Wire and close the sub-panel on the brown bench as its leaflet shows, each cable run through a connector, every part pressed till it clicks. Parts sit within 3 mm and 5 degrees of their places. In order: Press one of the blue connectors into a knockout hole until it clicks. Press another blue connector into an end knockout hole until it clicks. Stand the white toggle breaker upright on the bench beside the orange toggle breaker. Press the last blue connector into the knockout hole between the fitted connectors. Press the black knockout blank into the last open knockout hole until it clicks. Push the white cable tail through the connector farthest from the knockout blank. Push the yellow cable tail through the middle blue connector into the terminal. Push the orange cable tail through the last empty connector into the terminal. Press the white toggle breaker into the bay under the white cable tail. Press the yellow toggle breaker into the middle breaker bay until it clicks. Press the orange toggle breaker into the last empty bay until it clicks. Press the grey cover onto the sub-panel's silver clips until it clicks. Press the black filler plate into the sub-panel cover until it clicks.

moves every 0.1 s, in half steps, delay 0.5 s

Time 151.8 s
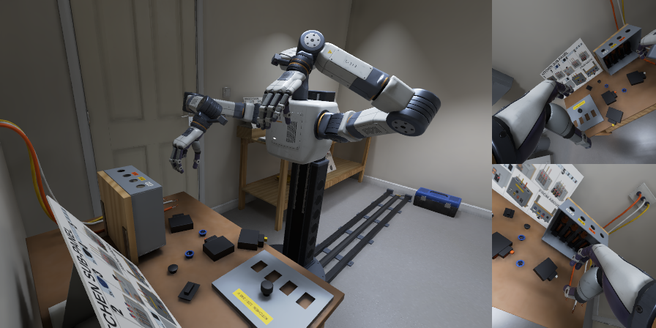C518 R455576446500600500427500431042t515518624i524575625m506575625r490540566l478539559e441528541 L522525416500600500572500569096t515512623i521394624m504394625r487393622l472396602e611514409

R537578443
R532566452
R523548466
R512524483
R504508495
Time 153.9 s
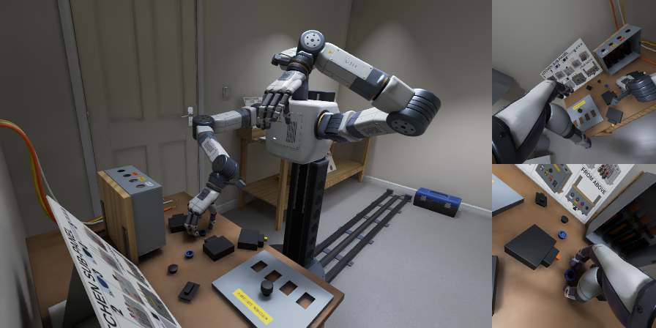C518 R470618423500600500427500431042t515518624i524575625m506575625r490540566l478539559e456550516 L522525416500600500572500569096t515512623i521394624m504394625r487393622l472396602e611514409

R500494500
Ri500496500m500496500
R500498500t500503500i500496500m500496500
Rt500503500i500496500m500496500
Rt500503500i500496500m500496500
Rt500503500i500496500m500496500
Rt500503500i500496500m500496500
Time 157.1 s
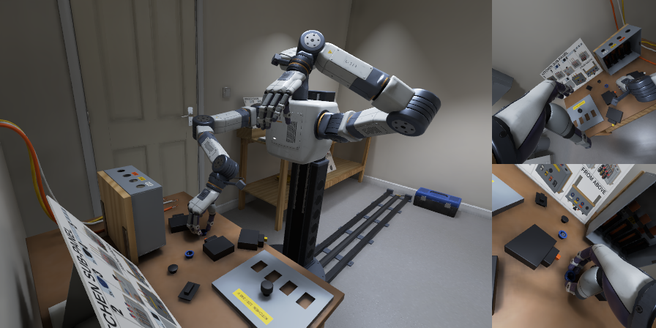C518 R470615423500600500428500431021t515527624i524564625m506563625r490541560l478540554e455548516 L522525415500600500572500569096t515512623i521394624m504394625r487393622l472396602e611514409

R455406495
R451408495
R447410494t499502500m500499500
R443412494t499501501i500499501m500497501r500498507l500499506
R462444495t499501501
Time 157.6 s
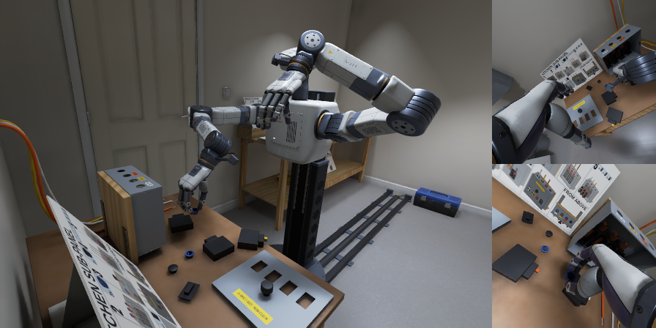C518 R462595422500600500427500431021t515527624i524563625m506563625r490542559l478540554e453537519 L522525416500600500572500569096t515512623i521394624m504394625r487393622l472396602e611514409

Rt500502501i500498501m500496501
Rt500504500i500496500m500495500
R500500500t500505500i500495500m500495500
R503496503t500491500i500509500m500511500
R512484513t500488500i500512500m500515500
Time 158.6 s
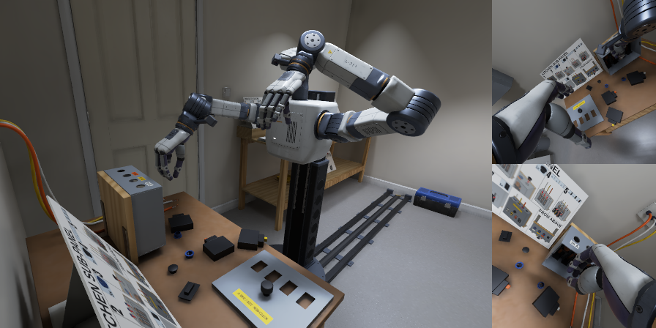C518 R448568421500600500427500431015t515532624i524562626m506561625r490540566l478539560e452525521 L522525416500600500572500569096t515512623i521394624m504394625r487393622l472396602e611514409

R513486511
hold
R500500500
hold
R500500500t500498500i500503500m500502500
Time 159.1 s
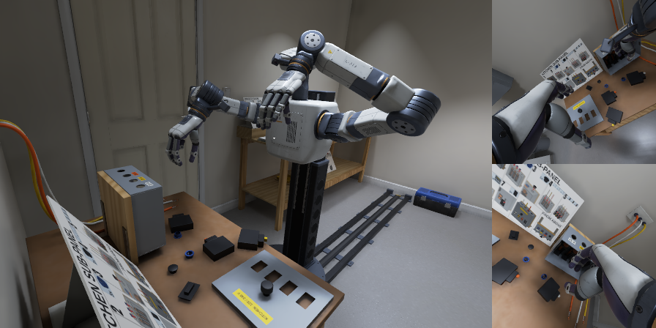C518 R457557430500600499427499431030t515524624i524569625m506570625r490540566l478539560e450518527 L522525416500600500572500569096t515512623i521394624m504394625r487393622l472396602e611514409

R497516497500502500500t500494500i500506500m500506500
R494538492500506500500
R491568484500510500500
R488588479500512500500
R486600478500514500500
R486600480500514500500
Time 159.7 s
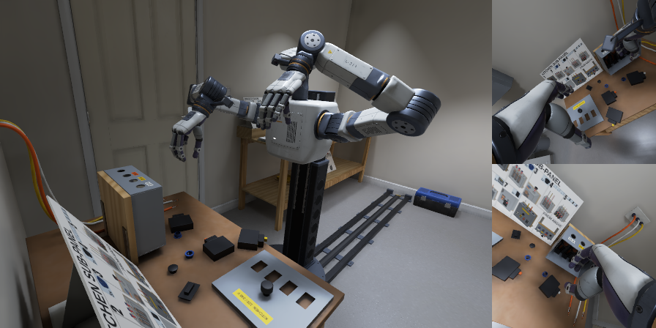C518 R458556431500600500427500431031t515524624i524570625m506570625r490540566l478539560e450518527 L522525416500600500572500569096t515512623i521394624m504394625r487393622l472396602e611514409

R486602478500514500500
R486602478500514500500
R486604478500514500500
R486600478499514502500
R488584481499514502500
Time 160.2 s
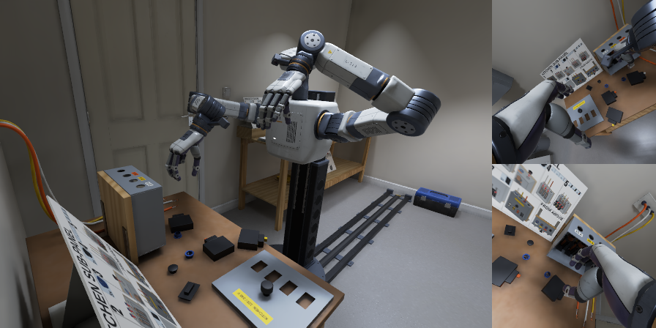C518 R455576427500600500421500439042t515518624i524575625m506576625r490540566l478539560e451528522 L522525416500600500572500569096t515512623i521394624m504394625r487393622l472396602e611514409

R492564487499510502500
R494536494
hold
R500500500498500499500
hold
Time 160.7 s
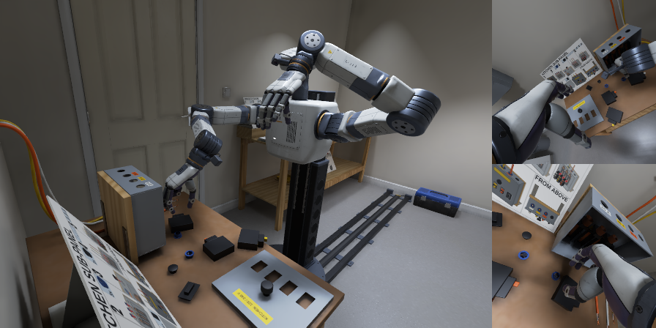C518 R452601421500600501414501449042t515518624i524575625m506576625r490540566l478539560e456541514 L522525416500600500572500569096t515512623i521394624m504394625r487393622l472396602e611514409

hold
R501512498
R501524498
R501536498
R501538498
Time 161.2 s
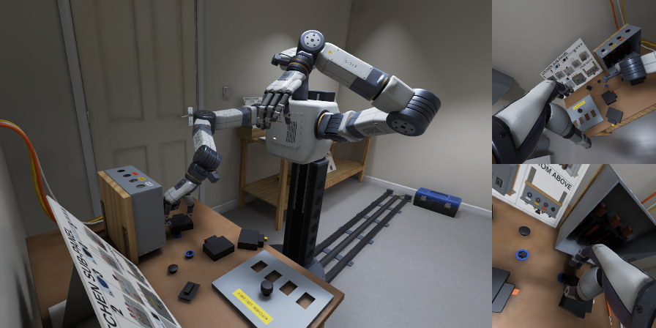C518 R451608420500600500412500452042t515518624i524575625m506576625r490540566l478539560e457544513 L522525416500600500572500569096t515512623i521394624m504394625r487393622l472396602e611514409

R503536499
R502530501
R499522502
R498514499
hold
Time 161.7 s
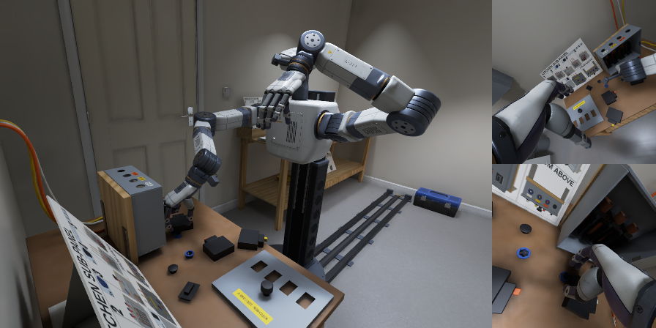C518 R451613420500600500412500452042t515518624i524575625m506576625r490540566l478539560e458547512 L522525416500600500572500569096t515512623i521394624m504394625r487393622l472396602e611514409

R500504500
hold
hold
hold
R500498500t500506500i500495500m500495500
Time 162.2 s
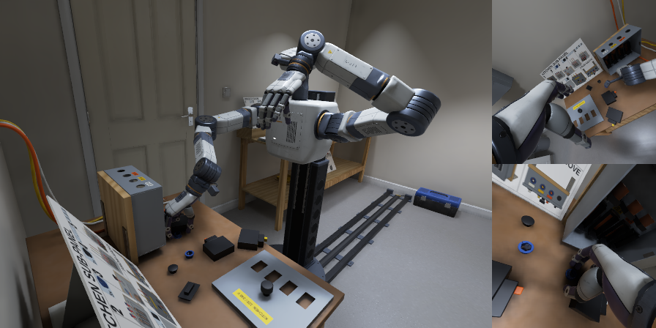C518 R451619420500600500412500452042t515518624i524575625m506576625r490540566l478539560e459550512 L522525416500600500572500569096t515512623i521394624m504394625r487393622l472396602e611514409

R500494500
Ri500495500m500495500
Rt500504500i500495500m500495500
Rt500503500i500495500m500495500
Rt500504500i500495500m500495500
Rt500504500i500495500m500495500
Rt500504500i500495500m500495500
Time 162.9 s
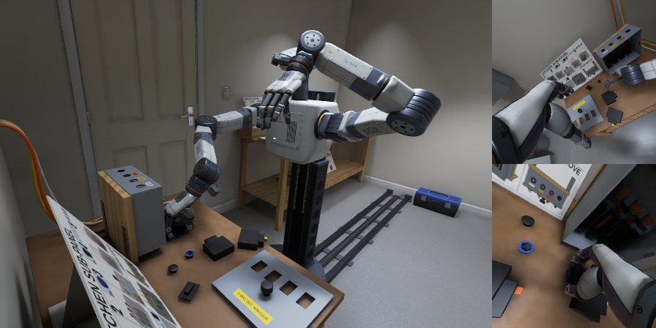C518 R451618420500600500412500452032t515524624i524570625m506571625r490540566l478539560e459549512 L522525416500600500572500569096t515512623i521394624m504394625r487393622l472396602e611514409

Rt500504500i500494500m500495500
Rt500504500i500494500m500495500
Rt500499500i500496500m500495500
Rt500504499i500498499m500499499l501500499
Rt500508498i499498499m500499499r500500497l501500497
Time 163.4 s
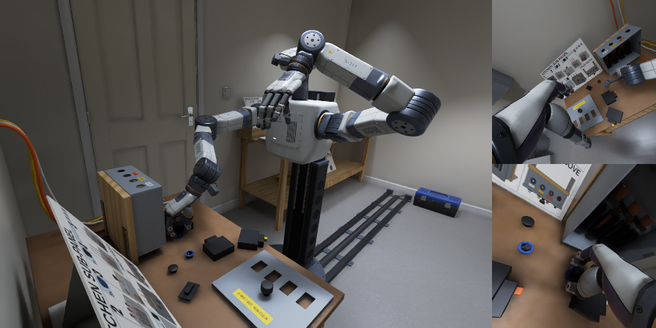C518 R451618420500600500412500452020t515529624i524563626m506564625r490540566l478539560e459549512 L522525416500600500572500569096t515512623i521394624m504394625r487393622l472396602e611514409

hold
Ri499496499m500497499r500500497l500500497
Rr500500497l500500498
Rl500500498
Rr500501498l500501498
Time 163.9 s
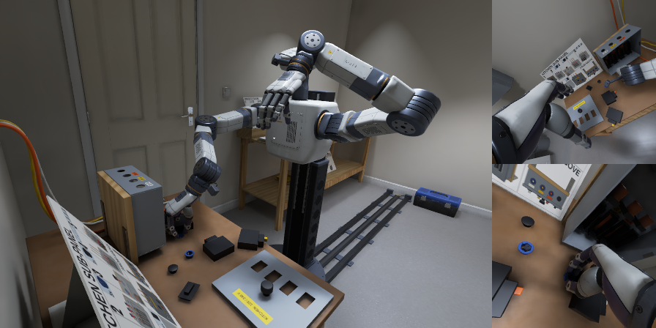C518 R451618420500600500412500452015t515530624i524559626m506560626r490540565l479539559e459549512 L522525416500600500572500569096t515512623i521394624m504394625r487393622l472396602e611514409

hold
hold
Rt501503499i500498499m500498499
Rt500501500i500499500m500499500r500499500l500499501
Rt500498500i500502500m500502500
Rt500496500i500505500m500505500
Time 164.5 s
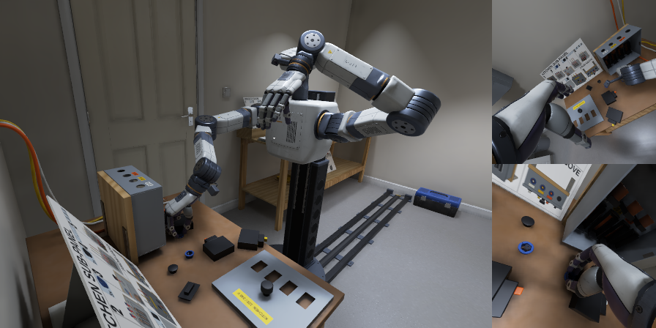C518 R451618420500600500412500452014t515531624i524559626m506560626r490541560l478540554e459549512 L522525416500600500572500569096t515512623i521394624m504394625r487393622l472396602e611514409

Rt500490500i500514500m500512500r500500502l500500501
Rt500488500i500516500m500514500l500500502
Rt500492500i500511500r500500502
Rt500497500m500504500r500500502l501500502
Ri500500499r500500502
Rr500500502l500500502
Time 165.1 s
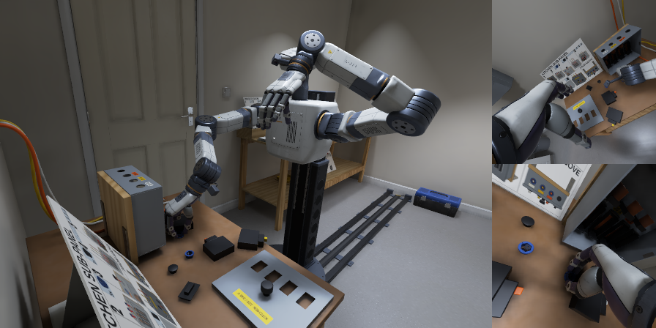C518 R451618420500600500412500452025t515525625i524565626m506566626r490540561l478539555e459549512 L522525416500600500572500569096t515512623i521394624m504394625r487393622l472396602e611514409

Rr500500502l500500502
hold
R500478500
R500442500
R500432500
R502458501
hold
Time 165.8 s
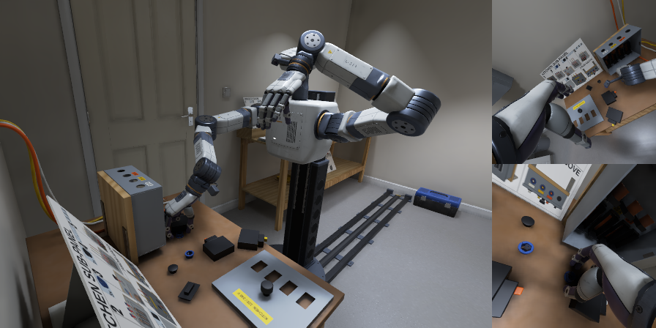C518 R451618420500600500412500452043t515518625i524575625m506576626r491540565l479539559e459549512 L522525416500600500572500569096t515512623i521394624m504394625r487393622l472396602e611514409

hold
hold
R504500501
R509498503
hold
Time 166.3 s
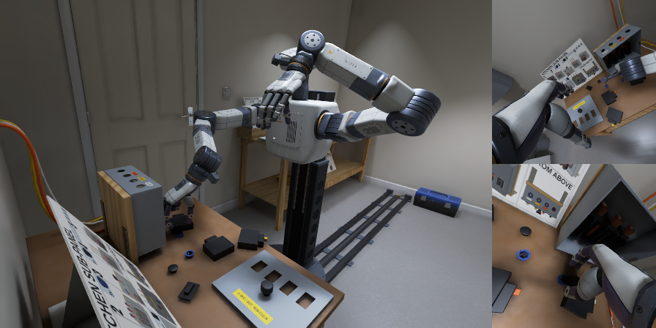C518 R451608420500600500412500452043t515518625i524575625m506576626r491540566l479539560e458544513 L522525416500600500572500569096t515512623i521394624m504394625r487393622l472396602e611514409

hold
hold
R500512500
R502524501
R502536501
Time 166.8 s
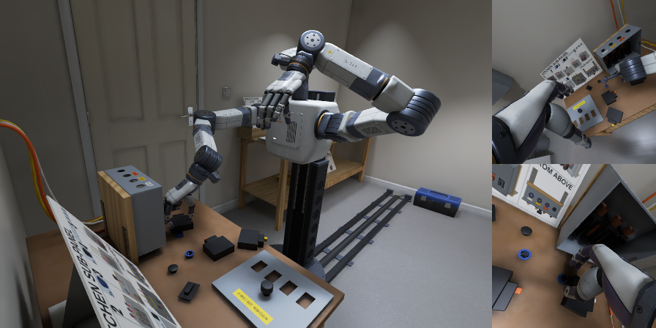C518 R452608420500600500412500452043t515518625i524575625m506576626r491540566l479539560e458544513 L522525416500600500572500569096t515512623i521394624m504394625r487393622l472396602e611514409

R502538501
R500536500
R500530500
R500524500
R500516500
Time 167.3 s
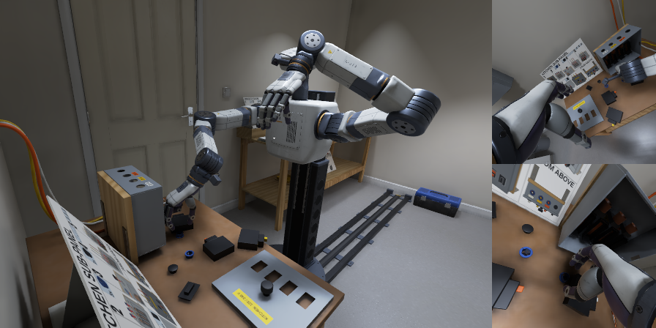C518 R452611420500600500412500452043t515518625i524575625m506576626r491540566l479539560e458545513 L522525416500600500572500569096t515512623i521394624m504394625r487393622l472396602e611514409

hold
hold
R500498500t500506500i500496501m500495500
R500494500
Ri500495500m500494500
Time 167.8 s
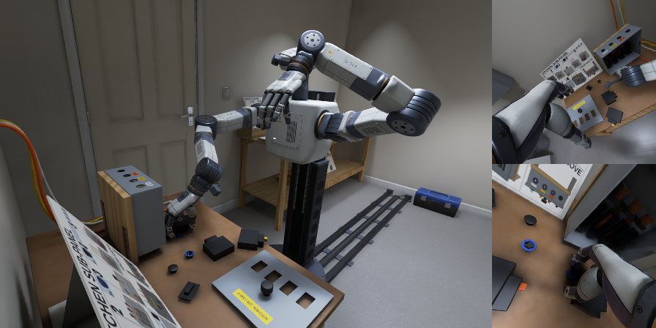C518 R453619420500600500412500452043t515518625i524575625m506575626r491540566l479539560e459549512 L522525416500600500572500569096t515512623i521394624m504394625r487393622l472396602e611514409

Rt500505500i500493500m500494500
Rt500505500i500494500m500494500
Rt500505500i500494500m500494500
Rt500505500i500493500m500494500
Rt500505500i500494500m500494500
Rt500505500i500494500m500494500
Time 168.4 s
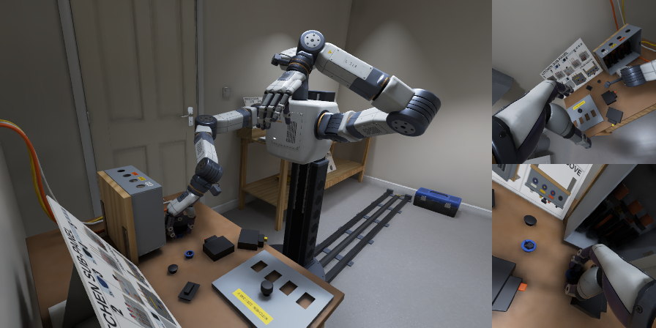C518 R453618420500600500412500452032t515523625i524571626m506569626r491540566l479539560e459549512 L522525416500600500572500569096t515512623i521394624m504394625r487393622l472396602e611514409

Rt500501499i500493499m500499499
Rt500503499i499496499m500498499
Rt500508498m500496498l500500499
Rt501509498i499499499r500500497l500500497
Rm500497499
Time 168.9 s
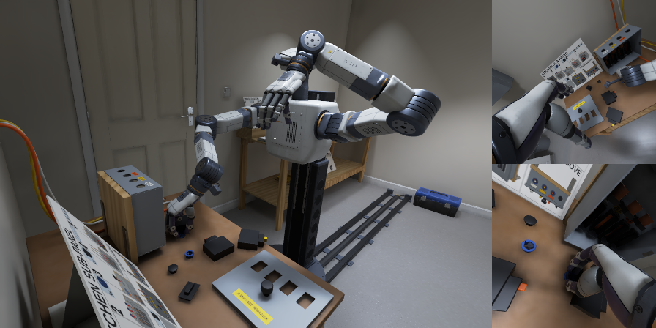C518 R453618420500600500412500452016t515530625i524561626m506561626r491540566l479539560e459549512 L522525416500600500572500569096t515512623i521394624m504394625r487393622l472396602e611514409

Rt501507498l501500497
Rr499501498l501501498
Rt500506499i499497499
hold
hold
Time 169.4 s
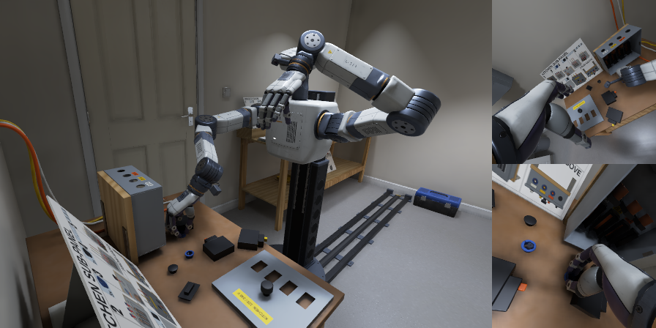C518 R453618420500600500412500452014t515530625i524559626m506560626r491540564l478539558e459549512 L522525416500600500572500569096t515512623i521394624m504394625r487393622l472396602e611514409

Rt500503499i500498499m500498499
Rt500500499i501500500m500499500
Rt500498500i500502500m500502500
Rt500496500i500505500m500505500
Rt500490500i499512500m500513500r500500501l500500501
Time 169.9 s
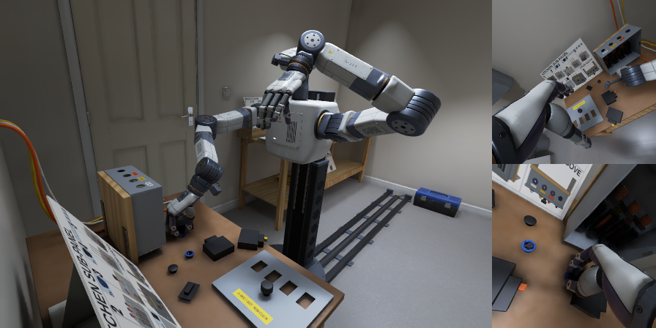C518 R453618420500600500412500452014t515530625i524559626m506560626r490541561l479540555e459549512 L522525416500600500572500569096t515512623i521394624m504394625r487393622l472396602e611514409

Rt500489500i500515500m500515500r500500502l500500502
Rt500493500i500511500m500510500r500499503
Rr500500502l500500502
Rr500500502
Rr500500502
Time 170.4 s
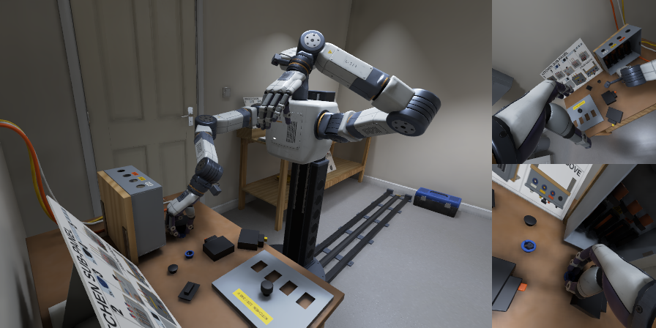C518 R453618420500600500412500452021t515527625i524562625m506563626r490541561l479540555e459549512 L522525416500600500572500569096t515512623i521394624m504394625r487393622l472396602e611514409

Rl500499501
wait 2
Rl501500501
R500478500
R500442500
R500432500
R500460500
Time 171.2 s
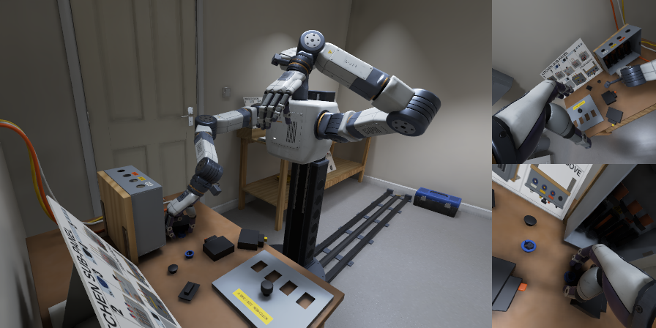C518 R453618420500600500412500452043t515518625i524576625m506576626r490540566l478539559e459549512 L522525416500600500572500569096t515512623i521394624m504394625r487393622l472396602e611514409

R502490501
hold
hold
R504500501
R509498503
hold
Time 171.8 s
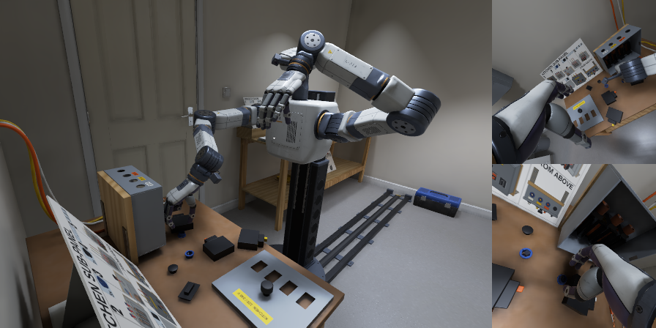C518 R453608420500600500412500452043t515518625i524576625m506576626r490540566l479539560e458544513 L522525416500600500572500569096t515512623i521394624m504394625r487393622l472396602e611514409

hold
hold
R502512501
R502524501e503520497
R502536501
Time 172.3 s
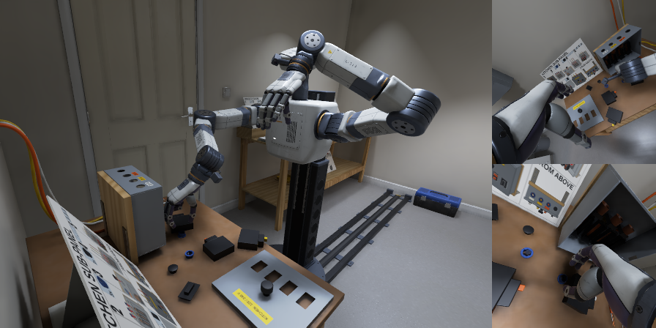C518 R454608420500600500412500452043t515518625i524576625m506576626r490540566l479539560e458543513 L522525416500600500572500569096t515512623i521394624m504394625r487393622l472396602e611514409

R500538500
R500538500
R500530500
R502522501
R500514500
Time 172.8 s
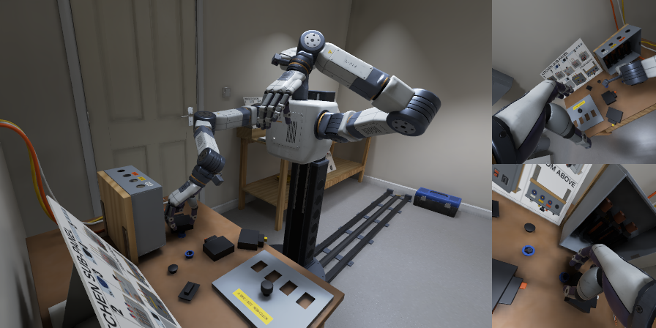C518 R454612421500600500412500452043t515518625i524576625m506576626r490540566l479539560e458546513 L522525416500600500572500569096t515512623i521394624m504394625r487393622l472396602e611514409

hold
R498504499
hold
hold
R500498500t500506500i500495500m500495500
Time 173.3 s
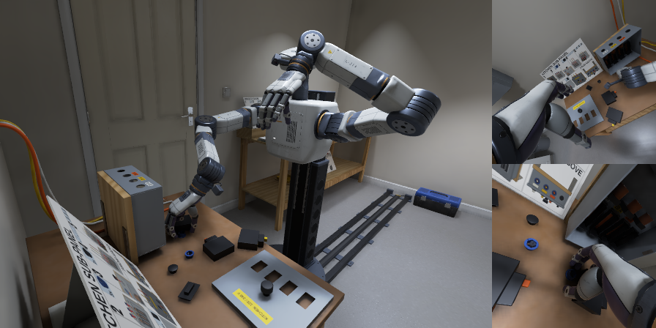C518 R454619421500600500412500452043t515518625i524576625m506576626r490540566l479539560e459550512 L522525416500600500572500569096t515512623i521394624m504394625r487393622l472396602e611514409

R500494500
Rt500506500i500495500m500494500
Rt500505500i500495500m500494500
Rt500505500i500495500m500494500
Rt500505500i500495500m500494500
Rt500506500i500495500m500494500
Rt500505500i500495500m500494500
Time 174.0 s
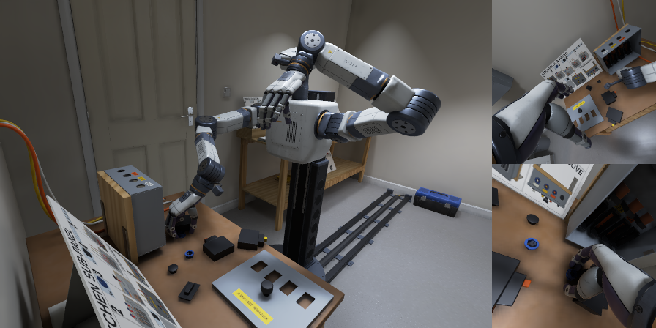C518 R454619420500600500412500452035t515522625i524572625m506571626r490540566l479539560e459550512 L522525416500600500572500569096t515512623i521394624m504394625r487393622l472396602e611514409

Rt500506500i500494500m500494500
Rt500501499i500494500m500499499
Ri500494500
Rt500506498i499499499m500496498
Rt500510498i499499499m500495499r500500498l500500498
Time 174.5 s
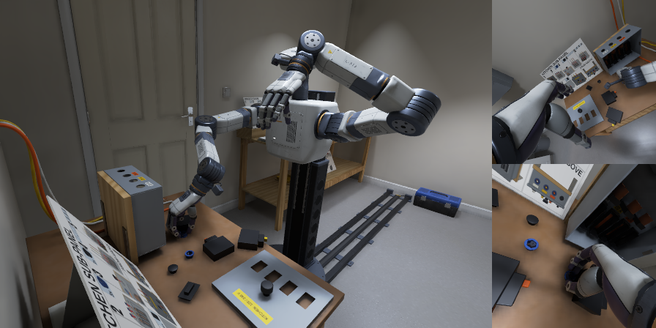C518 R454618420500600500412500452018t515530625i524564626m506562626r490540566l479539560e459550512 L522525416500600500572500569096t515512623i521394624m504394625r487393622l472396602e611514409

Rr500500497
Rt500508499r500500497l500500497
Ri500497499r500500497
Rr500501498l500501498
hold
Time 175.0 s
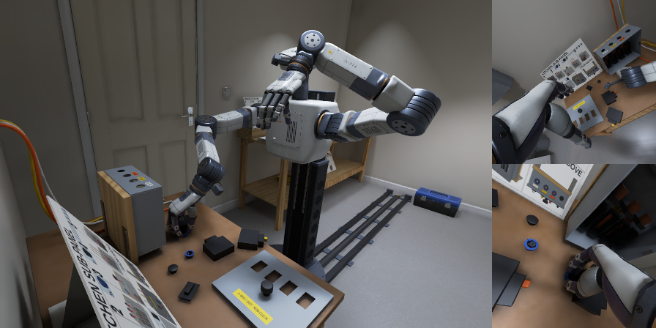C518 R454618420500600500412500452014t515530625i524559626m506560625r490540566l479539560e459550512 L522525416500600500572500569096t515512623i521394624m504394625r487393622l472396602e611514409

hold
Rt500504499i499499500m500498499
Rt500500499i499500500m500499500r500499500
Rt500498500i500502500m500502500
Rt500496500i500504500m500504500
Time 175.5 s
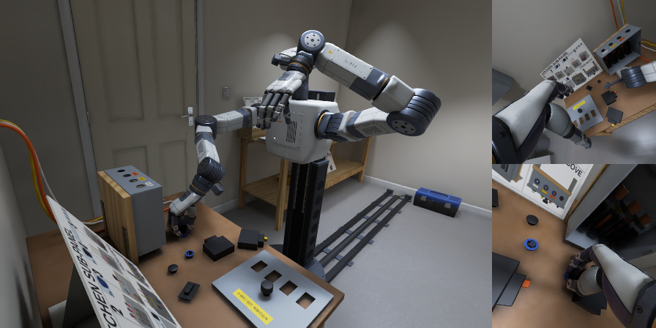C518 R454618420500600500412500452014t515531625i524560626m506560626r490541562l478540555e459549512 L522525416500600500572500569096t515512623i521394624m504394625r487393622l472396602e611514409

Rt500491500i500511500m500511500r500500501l500499501
Rt500487499i500514500m500515499r500500502l500500502
Rt500491499m500511499l500500502
Rm500505499r500500502
Rr500500502l500500501
Rt500501500
hold
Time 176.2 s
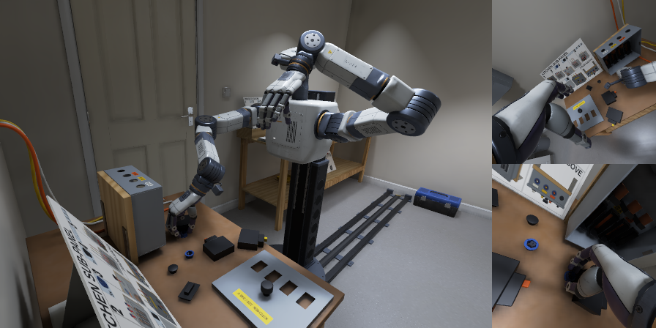C518 R454618420500600500412500452034t515522625i524570626m506571626r490540563l478540556e459550512 L522525416500600500572500569096t515512623i521394624m504394625r487393622l472396602e611514409

Rl501500501
R500478500r500500501
R500442500l500499501
R500432500l500499501
R502458501
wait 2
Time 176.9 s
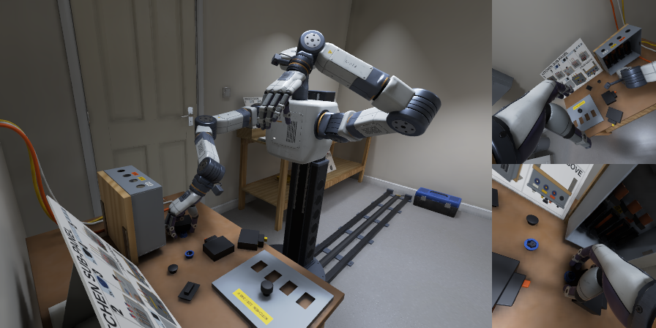C518 R454617420500600500412500452042t515518624i524575626m506576625r490540566l479540559e459549512 L522525416500600500572500569096t515512623i521394624m504394625r487393622l472396602e611514409

hold
R504500501
R509498503
hold
hold
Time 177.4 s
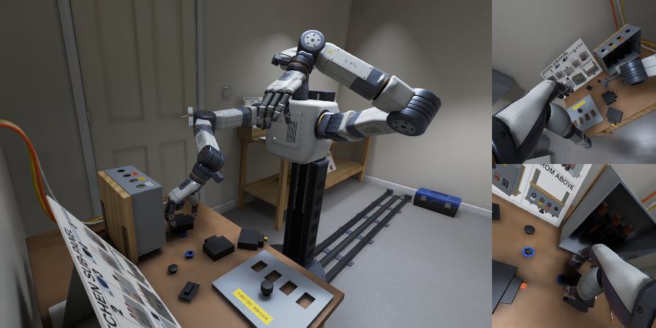C518 R454608420500600500412500452042t515518624i524576626m506576625r490540566l478539560e458544513 L522525416500600500572500569096t515512623i521394624m504394625r487393622l472396602e611514409

hold
R500512500
R500524500
R502536501
R500538500
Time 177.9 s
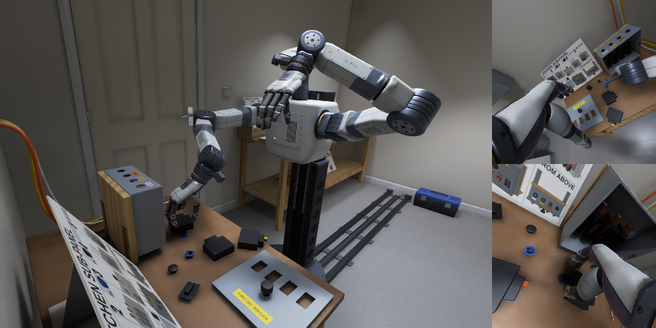C518 R455608421500600500412500452042t515518624i524576626m506576625r490540566l478539560e457544513 L522525416500600500572500569096t515512623i521394624m504394625r487393622l472396602e611514409

R503536499
R501530498
R500524500
R500514500
R500508500
hold
